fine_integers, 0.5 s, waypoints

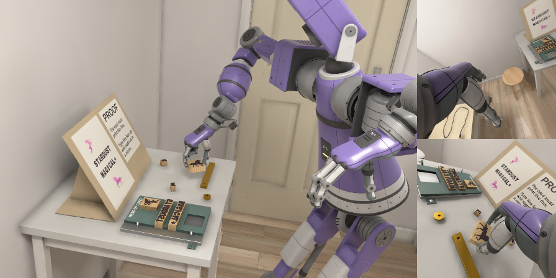R 325 -342 77, -1 0 -100, 99 11 -1, 35, tips 15 13 124, 15 80 125, 6 44 65, -10 41 57. L 269 359 363, 0 0 -100, -98 17 0, 96, tips 15 12 123, 21 -106 124, 4 -106 125, -13 -107 122. Base. Camera 746 892 747, -32 -86 -40, -94 32 8
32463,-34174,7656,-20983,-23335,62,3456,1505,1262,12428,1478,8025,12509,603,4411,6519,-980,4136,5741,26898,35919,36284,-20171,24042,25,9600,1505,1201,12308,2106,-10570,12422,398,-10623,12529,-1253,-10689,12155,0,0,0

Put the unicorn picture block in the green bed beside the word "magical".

36753,-20010,8011,-14095,-28083,37,2008,1598,2794,12245,1615,6506,12323,603,4511,6319,-980,4236,5641,26882,35887,36293,-20171,24046,13,9600,1501,1197,12309,2111,-10564,12424,397,-10618,12530,-1256,-10692,12154,0,-2,0
